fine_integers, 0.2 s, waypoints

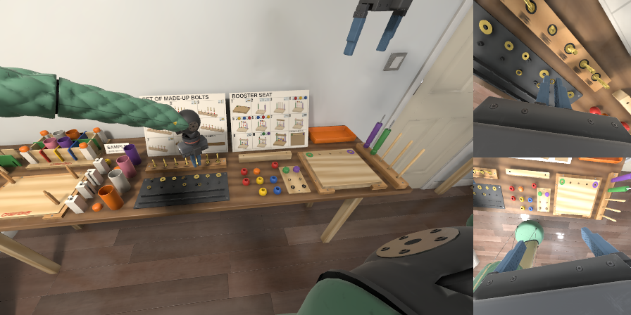R 491 -555 525, 0 0 -100, 0 -100 0, 110. L 740 -111 73, 0 0 -100, 21 -98 0, 11. Base. Camera 139 -39 619, 69 -30 -66, -40 -92 0
49067,-55492,52451,-31401,3,41,11000,73958,-11123,7329,31214,3258,-15,1069,0,0,0

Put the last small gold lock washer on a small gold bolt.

48968,-55576,52456,-31393,4,25,11000,77858,-8135,8335,31310,-2317,-43,529,1,-4,3
